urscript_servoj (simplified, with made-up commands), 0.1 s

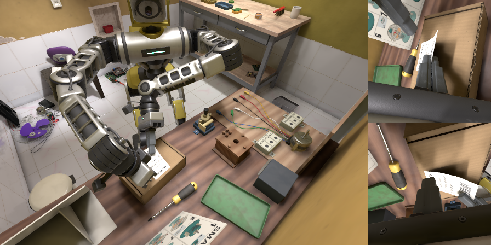R joints 99 17 -102 43 -55 93 -96, 565 -121 116, -20 33 -92, -85 -52 0, 0. L joints 106 0 -109 104 -135 76 45, 480 -99 111, 79 -16 -59, -60 -37 -71, 0. Torso joints 217. Base. Camera 864 -108 647, -65 20 -73, 28 96 2
right: servoj([1.7290, 0.3001, -1.7834, 0.7466, -0.9545, 1.6172, -1.6783])
right: rq_move(255)
left: servoj([1.8437, -0.0040, -1.9028, 1.8112, -2.3525, 1.3241, 0.7897])
left: rq_move(255)
set_torso([0.217])
set_base([0.000, 0.000, 0.0000])

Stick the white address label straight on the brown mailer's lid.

right: servoj([1.7376, 0.3468, -1.7797, 0.9066, -0.9566, 1.5551, -1.5839])
left: servoj([1.8241, -0.0176, -1.9161, 1.8084, -2.3729, 1.3292, 0.8086])
set_base([0.000, 0.000, -0.0002])
